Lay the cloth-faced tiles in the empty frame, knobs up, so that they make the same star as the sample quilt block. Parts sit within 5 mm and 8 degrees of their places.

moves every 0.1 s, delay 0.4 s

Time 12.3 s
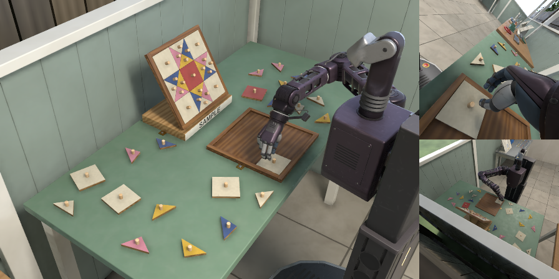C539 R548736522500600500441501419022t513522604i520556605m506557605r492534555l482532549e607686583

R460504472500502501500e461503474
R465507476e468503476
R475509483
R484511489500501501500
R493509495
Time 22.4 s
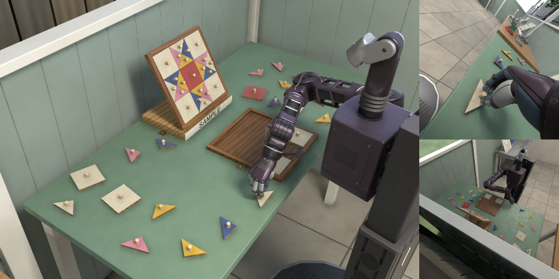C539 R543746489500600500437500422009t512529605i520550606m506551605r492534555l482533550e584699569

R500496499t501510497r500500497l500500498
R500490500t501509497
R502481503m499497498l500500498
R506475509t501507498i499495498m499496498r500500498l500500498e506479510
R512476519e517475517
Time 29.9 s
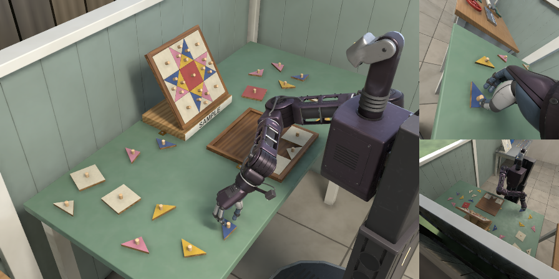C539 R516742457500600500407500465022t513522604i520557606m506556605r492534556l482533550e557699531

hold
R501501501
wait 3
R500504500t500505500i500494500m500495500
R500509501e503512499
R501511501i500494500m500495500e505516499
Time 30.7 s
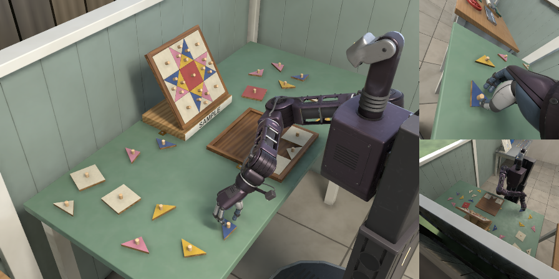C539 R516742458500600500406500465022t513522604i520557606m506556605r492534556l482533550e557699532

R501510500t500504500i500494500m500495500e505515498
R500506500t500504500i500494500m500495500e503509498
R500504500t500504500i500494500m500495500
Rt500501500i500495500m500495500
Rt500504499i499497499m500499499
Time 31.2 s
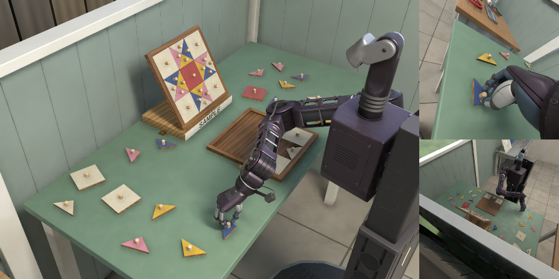C539 R516746458500600500406500465010t513527604i520550606m506550605r492534556l482533550e559704531

R500496500t500507498i498496498m499498498r500500497l500500498
R501490500t500506498i499497498m499499499
R503481504500498500500t501506498i500499499m500499499l501500498e497485507
R507475511500496500500t502505498i500500499r500500498l501500498e498477516
R514475524500492500500i500501499r500500498
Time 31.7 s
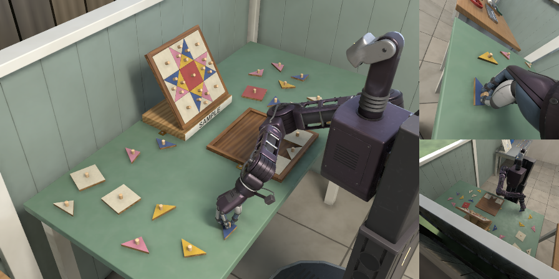C539 R516746458500600500406500465005t512528605i520544606m505547605r492534555l482533550e559705531

R521479535500488500500i500501499l500500498e515480544
R527488544500486500500t502506499i500500499r500501499e524483551
R529495548500486500500t502507499i500500499r500501499e533488554
R530500549500486499500i500500499r500501499l500501499e540492552
R530500551500486499500t503507498i500500499
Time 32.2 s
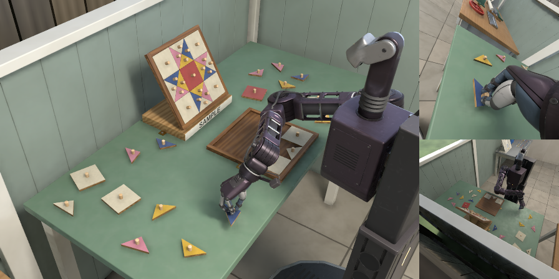C539 R521736467500600500411500455005t512528604i520544606m505547605r492534551l482533547e561696543

R530500550500486499500i499500499r500500499
R530501550500486499500
R530501550500486499500
R530500550500486499500
R530500549500486500500
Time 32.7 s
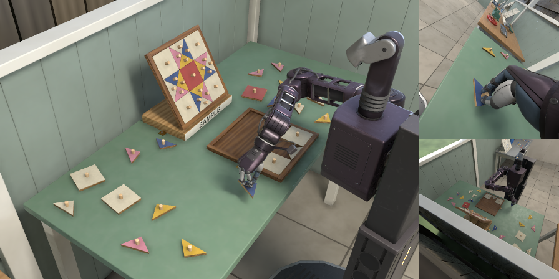C539 R536734493499600500425499434004t512528604i520544606m506547605r492535550l482534545e582691569

R530500550500486500500
R530501551501485499500
R528501549501486499500
R526503544500486499500
R522505536500486499500
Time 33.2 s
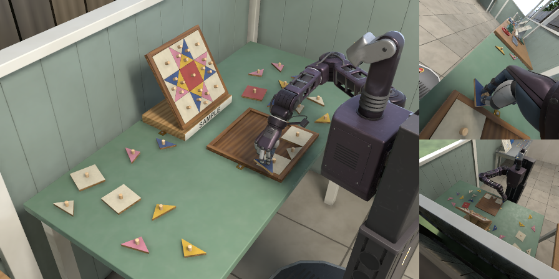C539 R552734519499600500443499418005t512528604i519544606m506547605r492535550l482534545e612685584

R515509525500488499500
R508511515500491499500
R504511507t502506499i500500499
R502508502501498500500t502505499i500500499m500499500
R500505500i500500499r500500501
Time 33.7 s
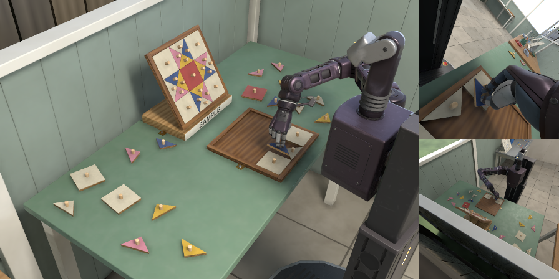C539 R564736540500600500464499407005t513528604i519544606m506547605r492535550l482534545e631686586

Ri500500499
R500501499i500500499
hold
hold
hold
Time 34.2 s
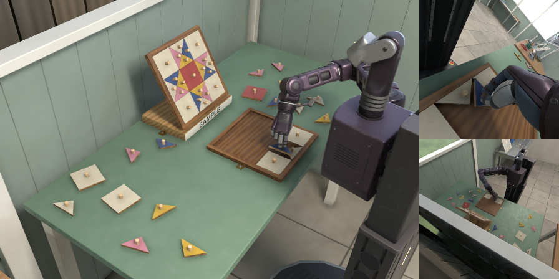C539 R565740542500600500469500405005t513528605i519544606m506548605r492535550l482534545e631687585

hold
hold
R499499498
hold
R499500498
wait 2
R500501498500504500500e501496500
R500502497500507500500
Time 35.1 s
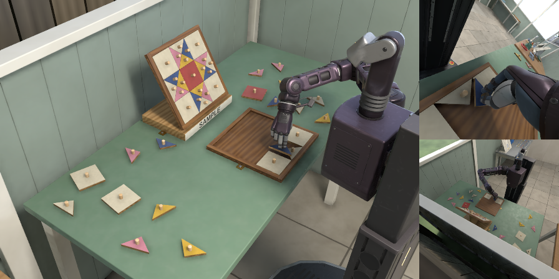C539 R565740542500600500469500405005t513528605i520544606m506548605r492535551l482534545e631687585

R500503497
R500504498
R500505499
R500505499t501506498i500500499l500499501
R500506499
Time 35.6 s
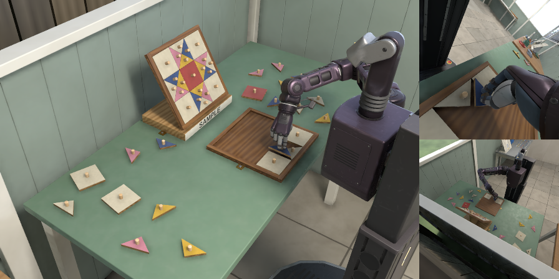C539 R565741541500600500463500407005t513528605i520544606m506548605r492535551l482534545e632687585

R500506499
R501505498
R502503496
R502502496
R501502498
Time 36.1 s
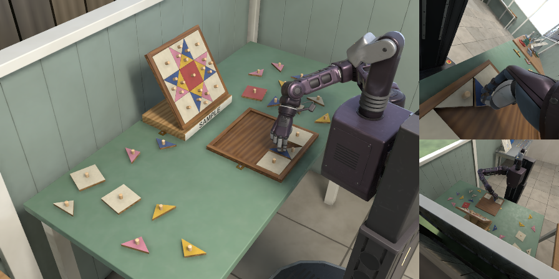C539 R565744541500600500463500407005t512528604i520544606m506548605r492535551l482533546e632688585

hold
hold
Ri500501499
Rt501506498i500500499m499498499
Rt501505499i501503501l500500499
R499500499t500502500i500501500m500499500l500500499
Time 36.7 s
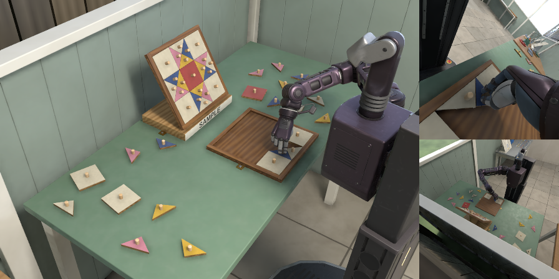C539 R566745540500600500463500407004t512528604i520544606m505548605r492535551l482533546e632689585

R499499499t500499500m501501500l500500501
Rt500496500i500502500m501504500l500500501
Rt500495500i499504500m500506500
R500498499t500491500i499513499m500509500r500500502l500500501
R500496499t501495500m500506500r500499503
R500491499t501499500i500508499l501500501
R501485500500501500500i501502500r500499502l501500501
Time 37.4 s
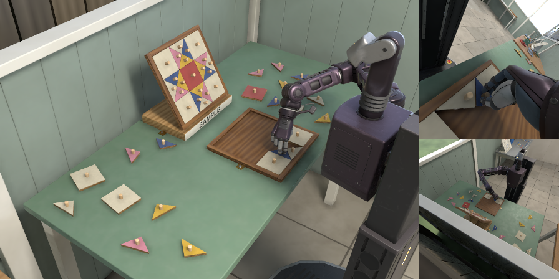C539 R566745540500600500463500407011t512525604i520547606m506551605r492535551l481533546e632689585

R504481507500505499500r500500502l501499502
R509482517500509499500t500501500l500500501
R517488532500513500500l500500502
R523496543500516500500
R527499549500517500500
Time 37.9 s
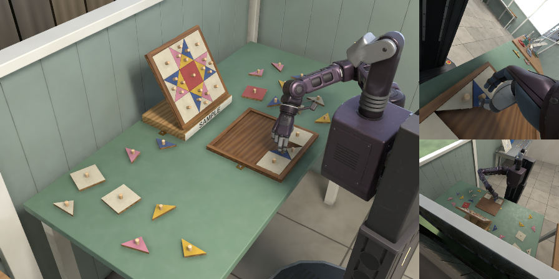C539 R566739541500600500460500408023t513522604i520557605m506557605r492534554l482533548e634686585

R528500550500518500500
R527500550500518500500
R526500550501518499500
R527500551501518499500
R526500550501518500500
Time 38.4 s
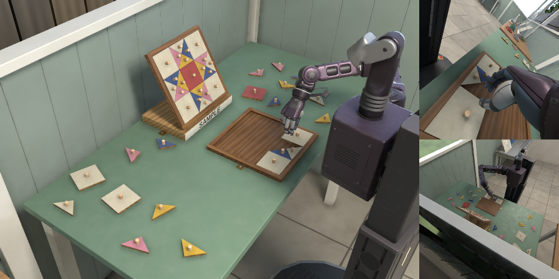C539 R578736563500600499437499423022t513522604i520557605m506557605r492534555l482533550e656683581

R526500550500517500500
R527500550501517499500
R526499549501518499500
R527499551501518500500
R526500550501518500500
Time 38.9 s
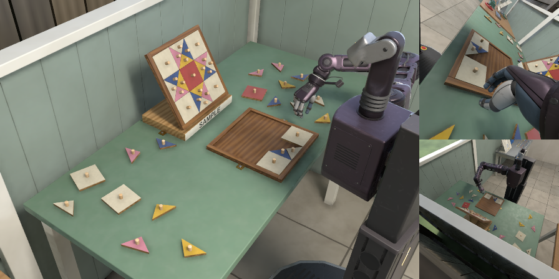C539 R592736590499600499415499447022t513522604i520557605m506557605r492534555l482533550e668682575

R525501548501518499500
R523503545501518499500e493499505
R519506538500517500500e492500505
R514509528501514500500e493501505
R508511517501510499500
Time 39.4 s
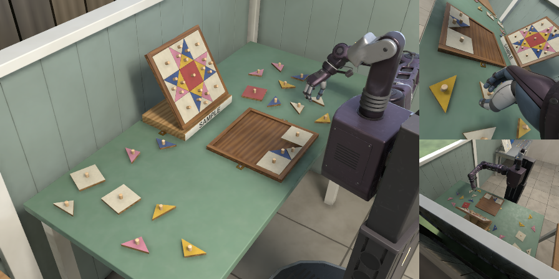C539 R606737617500600500403500477022t513522604i520557605m506557605r492534555l482533550e669682574

R503508508501506499500
R500506502
R499503499
hold
hold
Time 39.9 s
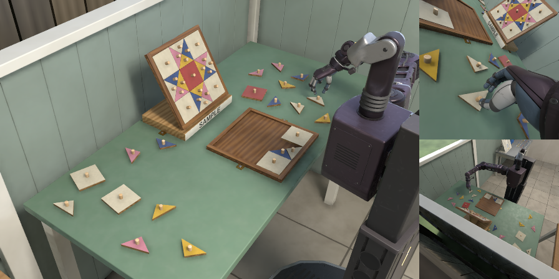C539 R613741630500600500400500499022t513522604i520557605m506557605r492534555l482533550e666682576

hold
R500504499t500505500i500494500m500495500
R500509498
R500511498i500494500m500495500
R500509499t500504500i500494500m500495500
R499506499t500504500i500494500m500495500
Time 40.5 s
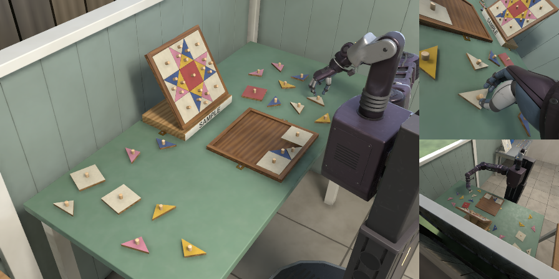C539 R613742630500600500400500499020t513523604i520556606m506556605r492534555l482533550e666683576

R499503499t500504500i500494500m500495500
Rt500501500i500493500m500495500
Rt500504499i499498499m500499499
R500496499t500507497i499497498m499498498r500500498l500500498
R499490498i499499498
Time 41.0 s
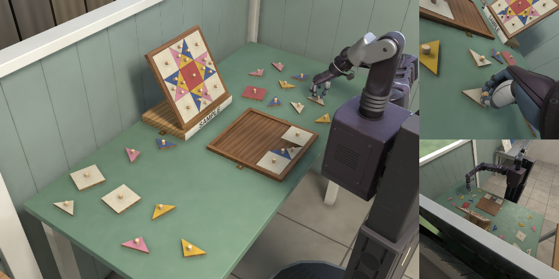C539 R613747630500600500400500499006t513528605i520547606m506548605r492534555l482533550e665684577

R496481494r500500497
R491474489500499500500t501505499i499497499m500497499l501500498
R482474478500498500500r500500498
R473479468500498500500
R466488460500498500500r500500498l500500498
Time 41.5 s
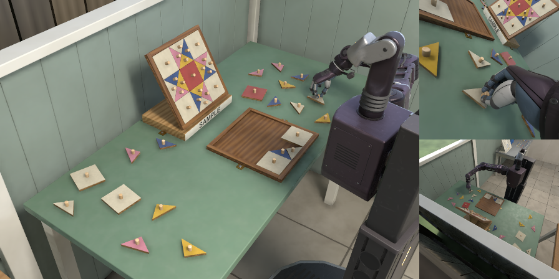C539 R612743629500600500400500499004t513530604i520546605m505548605r492534553l482533548e666683576

R462494455500497500500
R461499453
R462500454499498501500
R462500454499497501500r499501499l500501500
R462499454
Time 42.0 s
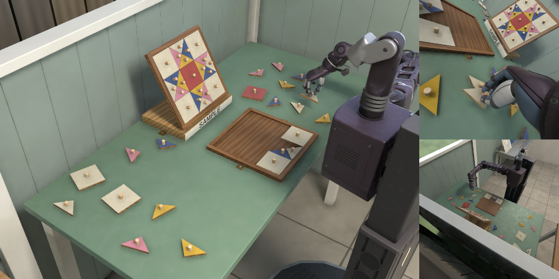C539 R598734612501600501400501495005t513530604i520546605m505548605r492534551l482533546e670680574

R461499454500497500500e482499511
R461499454e476498513
R461500454500497501500
R462500454
R462500454499498500500
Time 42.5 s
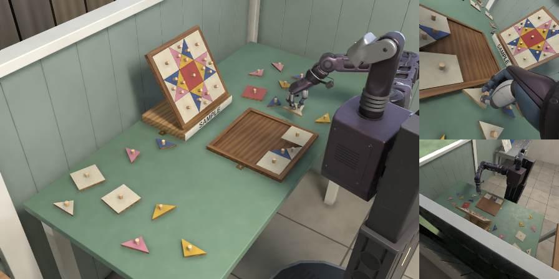C539 R579734589501600500400501491005t513530604i520546605m505548605r491535550l482534545e665681577

R461500453499498500500
R461500453500497500500
R462499454500497500500e448502508
R462499454
R463500455500498501500
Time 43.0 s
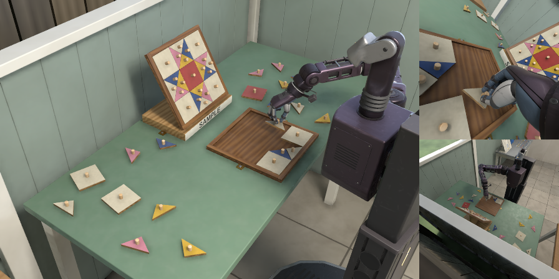C539 R559735565500600500401500487005t513530604i520546605m505548605r491535550l482534545e646683584

R467502460500497501500
R472505466
R481508476500498500500
R489510485t499505498
R496509493
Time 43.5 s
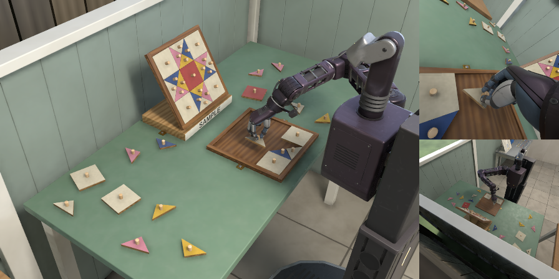C539 R540735542500600500402500482005t513530604i520546605m505548605r491535550l482534545e618686585

R499508497
R499505499
hold
R500501499
hold
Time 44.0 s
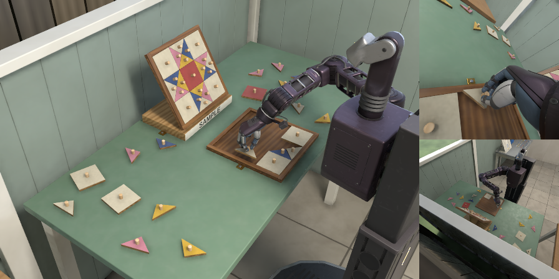C539 R534739535500600500402500480005t512529604i520546605m505548605r491535550l482534545e609690583

hold
R500499499
hold
R499502499500499500500
R499505498500498500500
R500506498
R500506499
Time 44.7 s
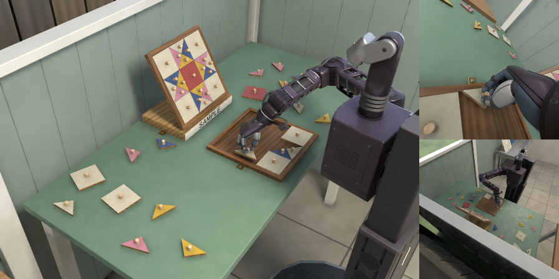C539 R534740535500600500402500480005t512529604i520546605m505548605r491535550l482534545e609690583

R500507499
R500507498t501505499
R500505497
R500503497
R500502497
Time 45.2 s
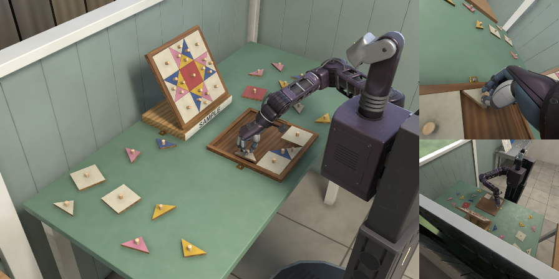C539 R534743535500600500402500478005t512529604i520546605m505548605r491535550l482534545e609692582

R500502498
hold
hold
R500500499t501504499i499498499m500498499
Rt500501500i500499500m500499500
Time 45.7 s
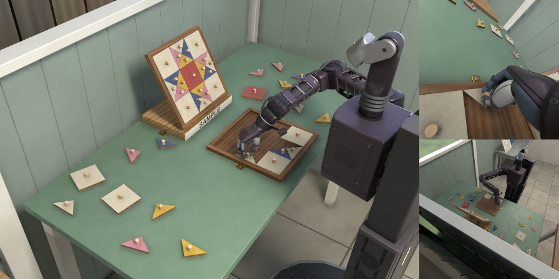C539 R534745534500600500402500478005t512529604i520546605m505548605r491535550l482534545e609694582

Rt500499500i500501500m500501500
R500499499t500497500i500503500m500503500
R500498499t500495500i500505500m500505500
R500496499t500492500i500512500m500509500r500500502l500500501
R500491499t500496500i500509500m500506500r500500503
R499485499500501500500r500500503l500500501e499489502
R494480498500505500500i500501500r500500503l500500501e493485501
R489478496500509500500l500500501e486487498
R480475494500514500500r500500502l500500501
R473475492501517500500l500500501
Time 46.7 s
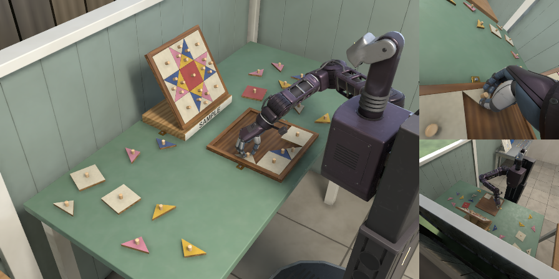C539 R534742534500600500402500479022t512522604i520556605m505556605r491535552l482534546e609691582

R469482491501519500500l500500501e464490487
R469493491500519500500r500499501e462485483
R470499492500519500500l501500501e463480481
R470500492501519500500e464477480
R474499492501519501500e468479478
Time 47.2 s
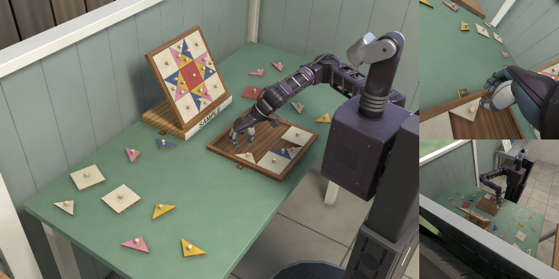C539 R525731532500600500400500500022t512522604i520557605m505557605r491534554l481534548e595685578

R479499493501519501500e473482479
R486499495500515500500l500499501e481488484
R491499497500510500500e488490489
hold
hold
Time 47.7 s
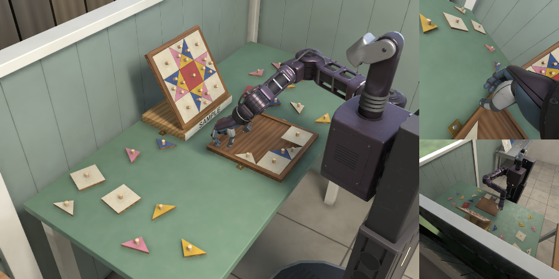C539 R510730528500600500406500534022t512522604i520557605m505557605r491534555l482534549e579675568

hold
hold
B500501501
B501507508
B502520520
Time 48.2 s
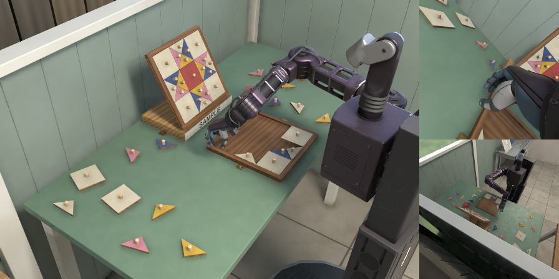C539 R507730527500600500411500545022t512522604i520557605m505557605r491533555l482533550e575673565

B503534535
B503547547
B503557557
B503561562
B504562564
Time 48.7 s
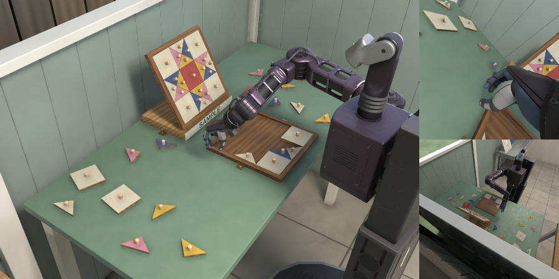C539 R502730521500600499409500542022t512522604i520557605m505557605r491533555l482533550e564673558

B504560561
B503553553
B502543544
B502530531
B502514515
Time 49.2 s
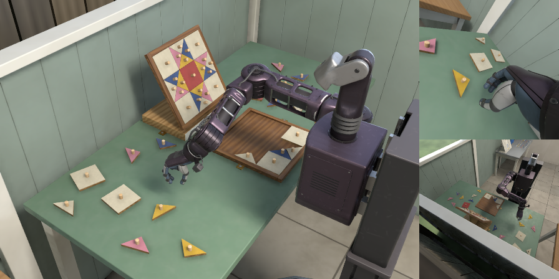C539 R471730474500600500402500522022t512522604i520557605m505557605r491533555l482533550e525673524

hold
hold
hold
hold
hold
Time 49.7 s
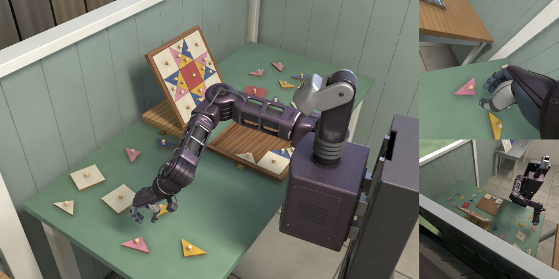C539 R459730445500600500401500510022t512522604i520557605m505557605r491533555l482533550e510673506

hold
hold
R498503497500502500500
R493507493500504500500e494499487
R487516488501507500500
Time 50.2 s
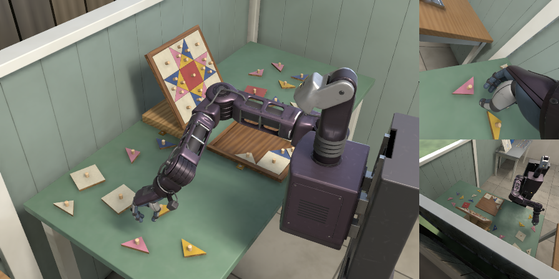C539 R460730447500600500401500510022t512522604i520557605m505557605r491533555l482533550e510673506

R482523485501508501500
R485523487500508501500
R490517491500506501500
R496511496e498516493
R499507498500501500500e500517498
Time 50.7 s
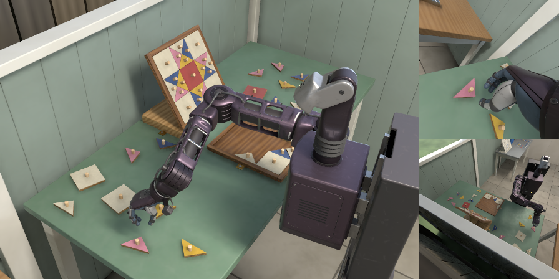C539 R456735443501600500402500517022t512522604i520557605m505557605r491533555l482533550e506676498

Re501511501
hold
hold
R501500499
hold
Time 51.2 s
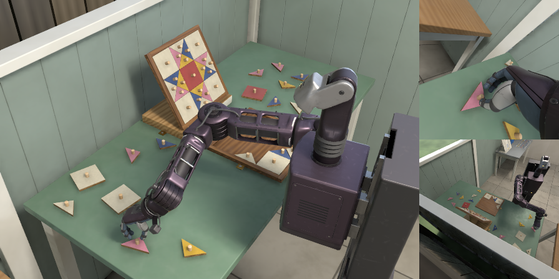C539 R452742440500600500403500524022t512522604i520557605m505557605r491533555l482533550e505683494

hold
R501500500
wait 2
R501500499
hold
R501502500t500505500i500495500m500496500
R501507501e500499500
R501510501i500495500m500496500e499499498
R500510500t500504500i500495500m500495500e499502497
R500507499t500504500i500495500e500505499
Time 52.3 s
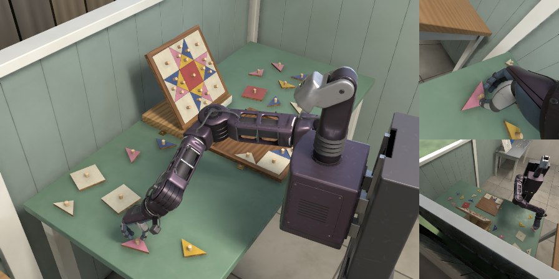C539 R452742441500600500403500524021t512522604i520557605m505556605r491533555l482533550e505684495

R501504499t500504500i500495500m500495500e501507501
Rt500505500i500494500m500495500e501508501
R500501500t500501500i500499500m500499500
R500498500t501505498i499497499m500499499r500500499
R501494499t501507497i499497498m500499498r500500498l501500498e499490500
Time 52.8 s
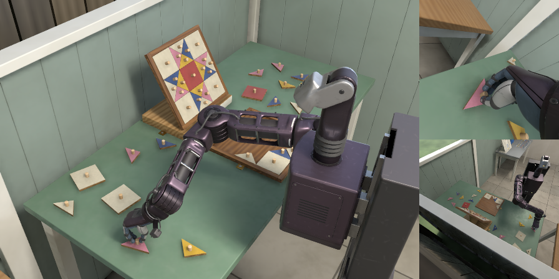C539 R452747441500600500403500524007t512529605i520549606m505549605r491533555l482533550e505685494

R503486502500499500500t501509497i499495498m500497498r500500497e499478502
R506477506500497501500t501507498m500496499
R514473514500494500500r500500498l500500498
R525477524500489500500r500500498e515465534
R533483533500486500500e523467544
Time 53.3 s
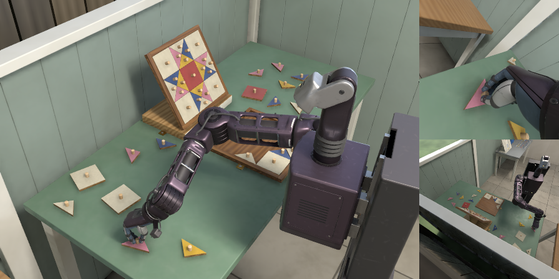C539 R452745441500600500403500524005t513530604i520547606m505548605r491533554l482533549e505682495

R538492539500485499500r500501498l500501499e531481551
R541497541500485499500e538498556
R542499542500484499500e544501554
R541500541500484499500e548499548
R542501542500484499500e555496545
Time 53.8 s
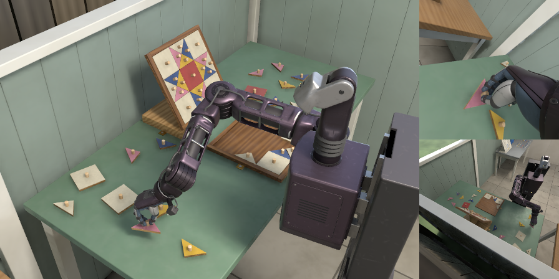C539 R461735451499600500401499510004t513530604i521547605m505547605r492533551l482533546e511670508

R541501542500485499500e559496539
R541500542500485499500e565496535
R541499541501485499500e568495529
R541500540500485499500e572500523
R541500541500484500500e575511515
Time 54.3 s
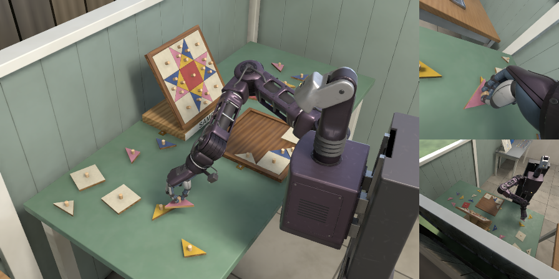C539 R484735475499600500402499480004t513530604i521547605m505547605r492534550l482534546e541668539

R541500542500484500500e578519509
R541501542500485499500e576523502
R541500542500485499500e569522494
R541500541501484499500
R541500541500484500500
